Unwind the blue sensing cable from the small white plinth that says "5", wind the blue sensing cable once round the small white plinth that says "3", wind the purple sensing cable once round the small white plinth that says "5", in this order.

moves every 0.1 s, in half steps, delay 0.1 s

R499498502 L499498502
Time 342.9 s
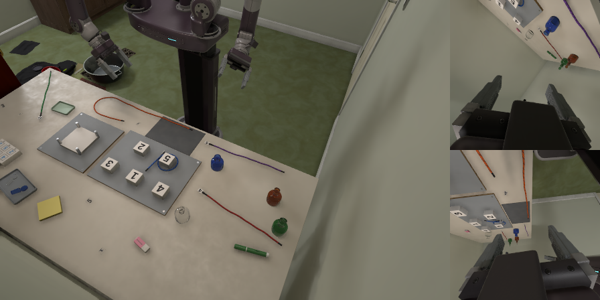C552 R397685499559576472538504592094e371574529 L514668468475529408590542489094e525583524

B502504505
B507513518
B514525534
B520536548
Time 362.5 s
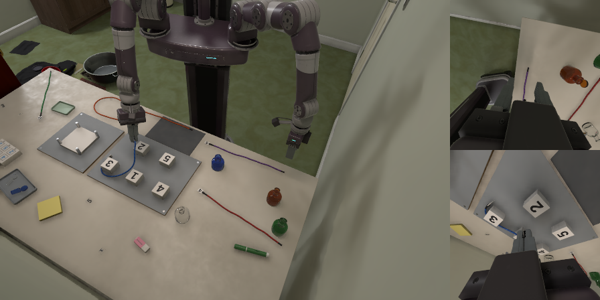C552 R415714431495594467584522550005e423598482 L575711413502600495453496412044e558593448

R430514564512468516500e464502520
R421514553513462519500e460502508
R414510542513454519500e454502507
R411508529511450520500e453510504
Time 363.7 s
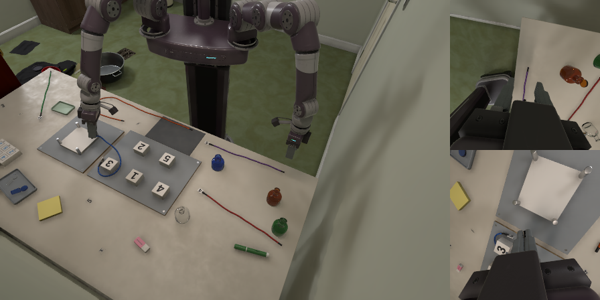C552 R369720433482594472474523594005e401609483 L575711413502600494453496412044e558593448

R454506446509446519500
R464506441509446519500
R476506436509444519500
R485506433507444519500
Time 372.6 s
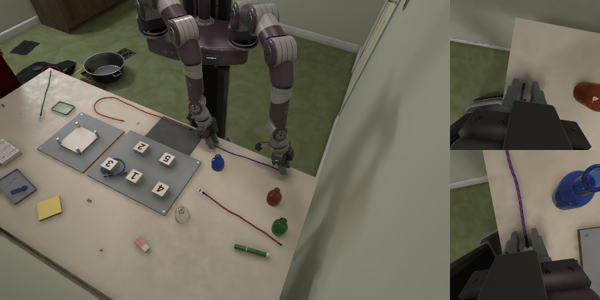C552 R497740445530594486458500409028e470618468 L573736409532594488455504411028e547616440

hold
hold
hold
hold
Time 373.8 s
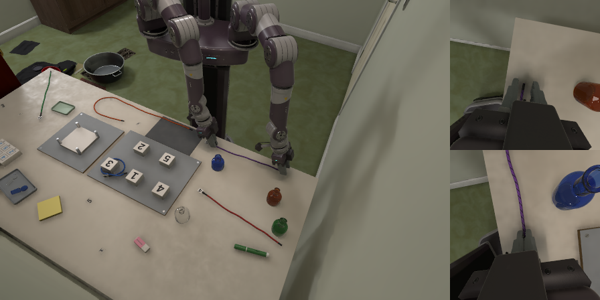C552 R498740445530594486458500409005e470618468 L574736409532594488455504411028e547616440

hold
L499500504
L499504504
L499506504
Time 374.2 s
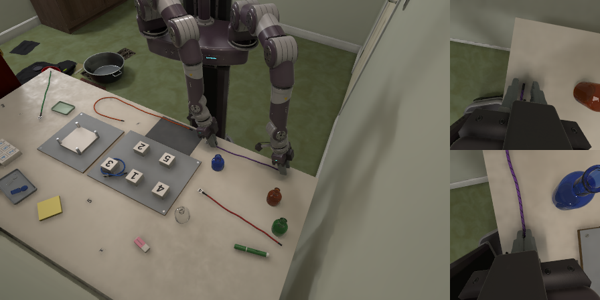C552 R498740445530594486458500409005e470618468 L574737409532594488455504411028e547617440

L499508504
L497508503
L497508503
L499508502
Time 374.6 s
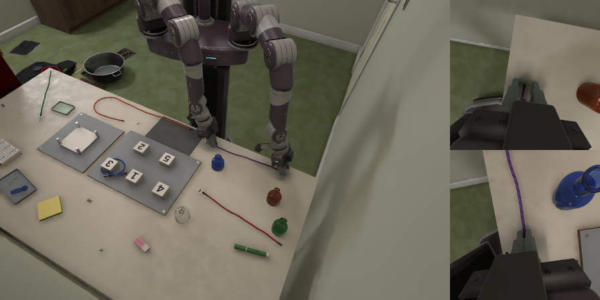C552 R498740445530594486458500409005e470618468 L573739410532594488455504411028e547619440

L499508502
L497508501
L499498504
hold
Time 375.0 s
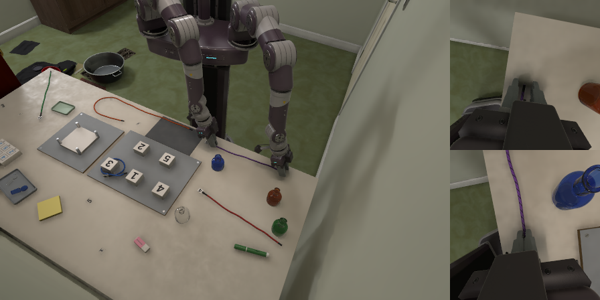C552 R497740445530594486458500409005e470618468 L573740410532594487455503411028e547620440

L500498500
hold
hold
hold
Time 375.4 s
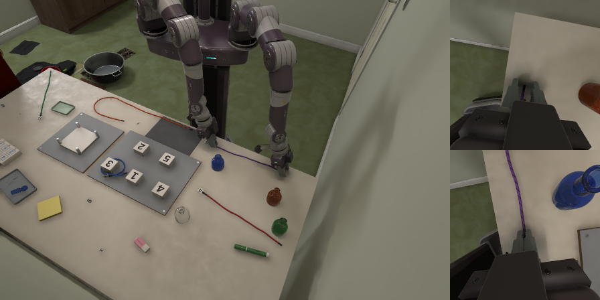C552 R497740445530594486458500409005e470618468 L574740409532594488455504411028e547620440

L499498504500500500472
hold
hold
L497496501
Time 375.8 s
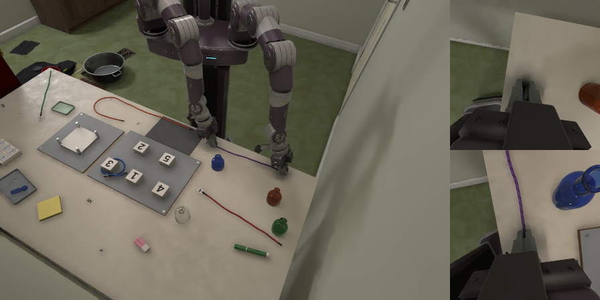C552 R498740445530594486458500409005e470618468 L574740410532594488455504411005e548620440

hold
hold
R495488503 L492488506
R489476501498498499500 L482476509502500501500
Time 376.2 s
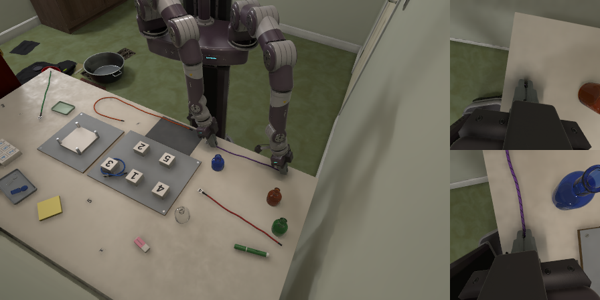C552 R497740445530594486458500409005e470617468 L573740410532594488455504411005e547619440

R479462502496496501500 L472462515507500504500
R464452501495496503500 L462452520510498507500
R439450502492496504500 L444450525512496508500
R416456501488492505500 L427458532516496509500
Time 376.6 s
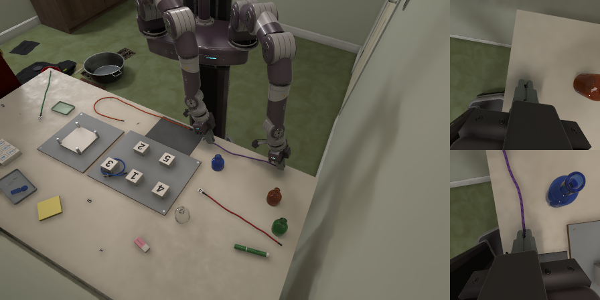C552 R491731445530594484460497408005e463608470 L566731412529595493455507411005e542608439

R403474501486490506500 L415474537517496512500
R398488500485490508500 L411488537517496512500
R396500497484490510500 L411500537508498507500
R399506494484488512500 L412506540499500502500
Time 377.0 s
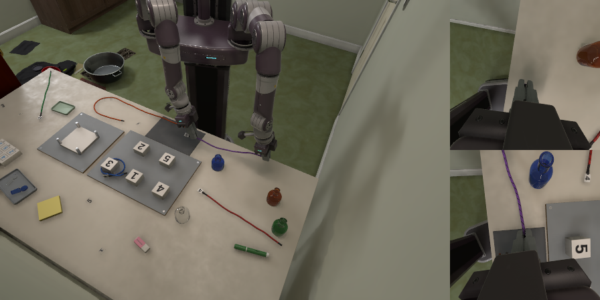C552 R470726444528593476468485407005e448604472 L548726419522597504457514411005e531603438

R404510491484484512500 L410508541496504501500
R411510489484482512500 L407510543496508501500
R423510485483478514500 L407510543496510501500
R436508478485474514500 L408508541496512499500
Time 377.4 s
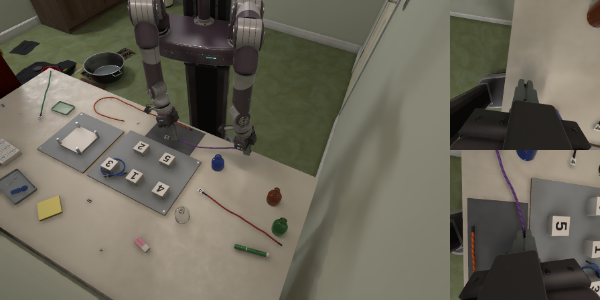C552 R451728442525592468482472406005e434607474 L528728427523597500453511412005e514604441

R448504471487472515500 L409504537498518499500e415504526
R457500464487470515500 L407502530498524499500e415502524
R462500459488470513500 L404502514500530500500
R464500460490474512500 L403504495502536501500
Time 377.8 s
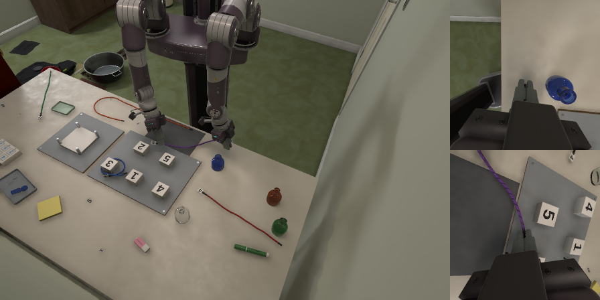C552 R440729434524590464507462408005e427610472 L507729434524597495440511420005e495604447

R461498457491480508500 L410506472504538501500
R458498452494484505500 L416506453504540501500
R453500450497490503500 L433508433502540501500
R448502451498496499500 L448508417498542499500
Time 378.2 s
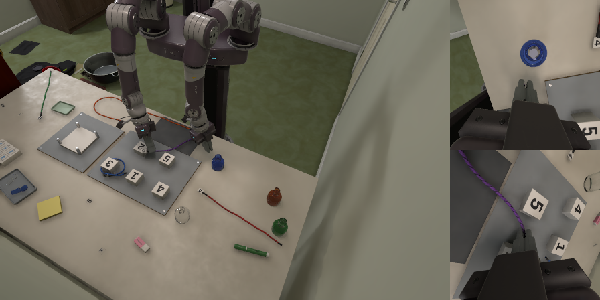C552 R431730424525590463522458412005e419612465 L488731426523597490420513442005e484608448

R451504462498498493500 L459506408494550500500
R458508479499498489500 L463506409492558500500
R466510494500498487500 L465506418492566498500
R475510505500498487500 L464504432495568496500
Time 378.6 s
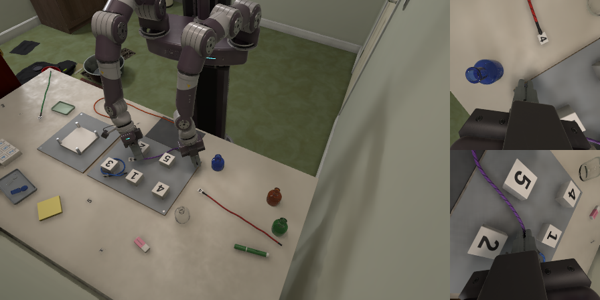C552 R421731416531588464522456413005e409616461 L478733406517596479403513478005e484615446

R482508509500498487500 L464502447495568494500
R489506509499498489500 L462502461496570492500
R493504508500498492500 L458500474499570491500
R496504507500498492500 L456500486499568489500
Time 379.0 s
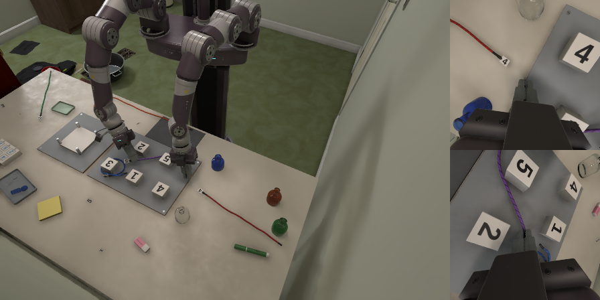C552 R417734417540585464519455413005e403620461 L469734396509595471406518530005e483620445

R498502506498498493500 L454500494499568489500
R500502506498498493500 L453502504499568489500
R501500504499498496500 L454500507499566489500
R503500503499498497500 L457500510499560489500
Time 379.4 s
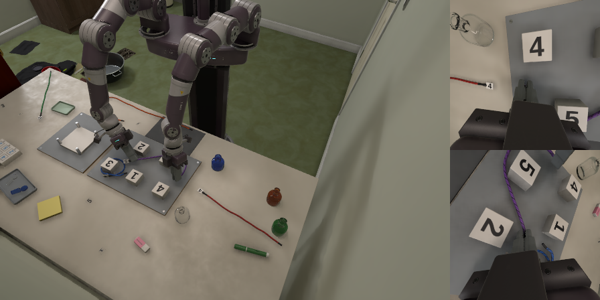C552 R416735418545582465518453414005e400622462 L459735395501595468436525572005e480622447

R504500501499498497500 L470500510498546493500
L481500507499530496500
L492498504501514498500
hold
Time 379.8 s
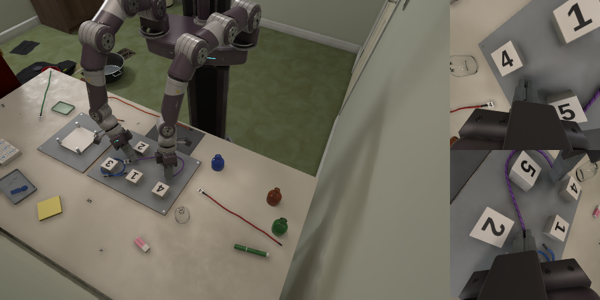C552 R416735418547581465518452414005e400623462 L452735396496595468462529588005e478623449

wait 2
R501498503
hold
R503498503 L505500504
R506498502
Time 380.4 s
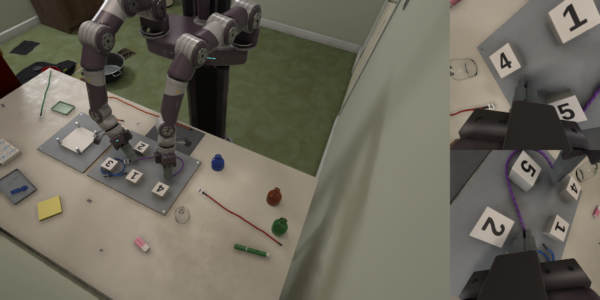C552 R416735418547581465518452414005e400623462 L452735396496595468463528588005e478623448

hold
hold
hold
L494498505499510497500
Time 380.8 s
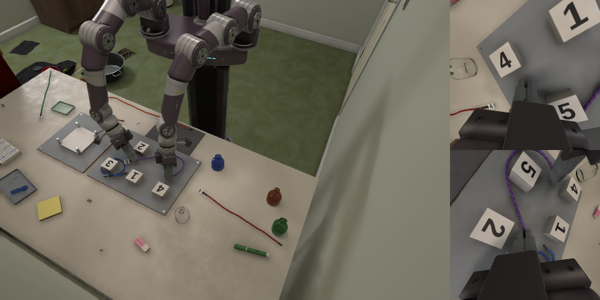C552 R417735418547581465518452414005e400623462 L452735396496595468462528588005e478623448

R501498503499500497500 L483498507500522494500
R502498501499498496500 L469500513500540487500
R502498501499498496500 L456500520498556485500
R501498503497498495500 L451500524498564485500
